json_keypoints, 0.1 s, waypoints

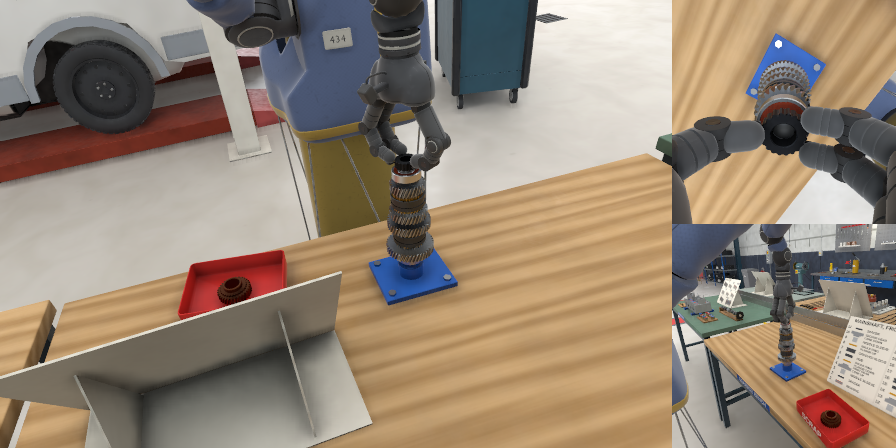R 610 -59 257, 1 0 -100, -89 -45 -1, 27, tips 0 -27 159, 15 22 160, -15 23 160. Base. Camera 1253 -279 631, -81 11 -58, 23 96 -13
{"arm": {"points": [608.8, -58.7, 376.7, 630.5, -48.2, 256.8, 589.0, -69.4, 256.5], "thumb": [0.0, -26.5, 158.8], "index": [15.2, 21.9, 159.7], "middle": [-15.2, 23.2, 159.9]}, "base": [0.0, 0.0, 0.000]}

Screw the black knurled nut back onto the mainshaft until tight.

{"arm": {"points": [610.1, -57.9, 374.7, 627.0, -57.5, 254.7, 594.4, -59.0, 254.6], "thumb": [0.0, -16.5, 154.5], "index": [15.2, 13.8, 156.3], "middle": [-15.2, 11.6, 154.0]}, "base": [0.1, 0.1, 0.001]}
